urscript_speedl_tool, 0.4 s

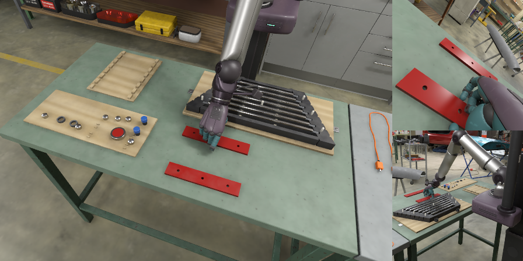R 94 668 504, 1 100 0, -33 0 -94, 27, tips 17 18 107, 16 76 108, 6 43 74, -10 40 66, -22 39 60. Base. Camera 1525, 3 77 63, 100 -4 0

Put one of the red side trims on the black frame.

speedl(in_tool([-0.002, 0.001, 0.000, 0.00, 0.00, 0.00]), a=5)
rq_move(199)
set_thumb([-0.001, 0.007, -0.001])
set_index([0.001, -0.009, -0.003])
set_middle([-0.001, 0.001, -0.005])
set_ring([0.000, 0.000, -0.005])
set_little([0.002, 0.000, -0.005])
set_base([0.000, 0.000, 0.000])
